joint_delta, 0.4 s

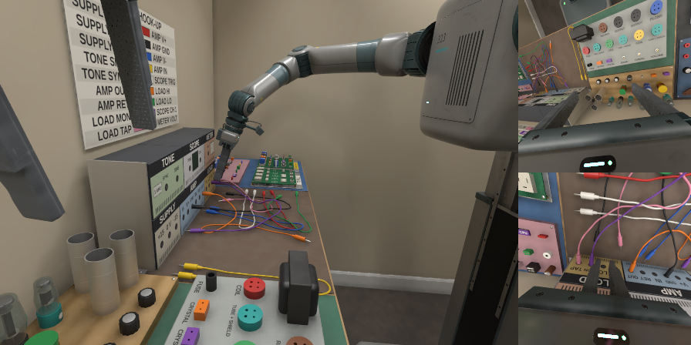R joints 93 47 -119 101 -111 54 -117, 666 -304 83, 30 0 -95, -1 100 0, 20. L joints 122 58 -126 91 -57 73 -162, 616 383 315, 3 -33 -94, 9 94 -33, 128. Torso joints 767. Base. Camera 464 610 367, 6 -96 -28, -100 -8 3

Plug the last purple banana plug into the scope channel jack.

R493399515534467536603500 L500500500501500500500500 B500500500
